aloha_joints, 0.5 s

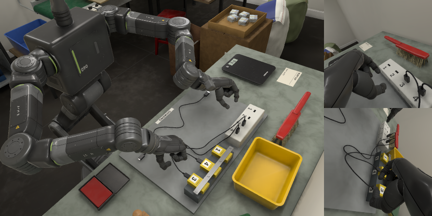R joints 78 46 -69 86 86 -59 -38, 591 -198 102, 30 -9 -95, 38 92 3, 13, tips 17 27 106, 17 67 108, 7 44 74, -10 39 64, -22 39 59. L joints 87 15 -88 75 31 -100 125, 652 126 119, 45 4 -89, -41 -88 -25, 15, tips 15 -26 124, 15 -67 125, 6 -44 74, -10 -40 66, -22 -39 60. Torso joints 312. Base. Camera 830 -561 790, -42 57 -71, 85 52 -8
[1.519, 0.257, -1.539, 1.306, 0.535, -1.748, 2.180, 0.16, 0.015, -0.026, 0.124, 0.015, -0.067, 0.125, 0.006, -0.044, 0.074, -0.010, -0.040, 0.066, -0.022, -0.039, 0.060, 1.354, 0.799, -1.197, 1.495, 1.502, -1.027, -0.658, 0.13, 0.017, 0.027, 0.106, 0.017, 0.067, 0.108, 0.007, 0.044, 0.074, -0.010, 0.039, 0.064, -0.022, 0.039, 0.059, 0.312, 0.000, 0.000, 0.000]

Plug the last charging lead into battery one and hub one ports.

[1.605, 0.417, -1.684, 1.611, 0.596, -1.791, 1.725, 0.16, 0.015, -0.025, 0.124, 0.015, -0.067, 0.125, 0.006, -0.044, 0.073, -0.010, -0.040, 0.066, -0.021, -0.039, 0.059, 1.340, 0.903, -1.263, 1.941, 0.959, -1.172, 0.293, 0.14, 0.017, 0.027, 0.106, 0.017, 0.067, 0.108, 0.007, 0.043, 0.073, -0.010, 0.039, 0.065, -0.022, 0.040, 0.059, 0.311, 0.000, 0.000, 0.000]
